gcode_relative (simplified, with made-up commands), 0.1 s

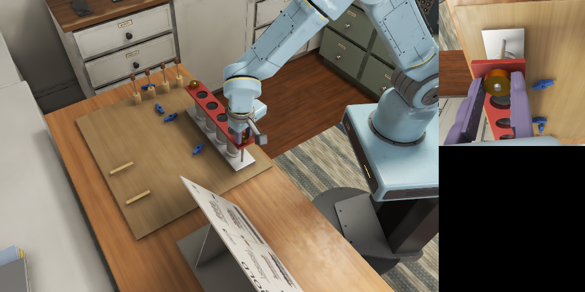R 551 75 996, 0 0 -100, 79 62 0, 29. Camera 640 693 1703, -4 -64 -76, -100 7 -2

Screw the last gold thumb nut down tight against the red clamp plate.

G91 G1 X0.6 Y-3.2 Z0.0 A0.0 B0.4 C-12.9 S20.0
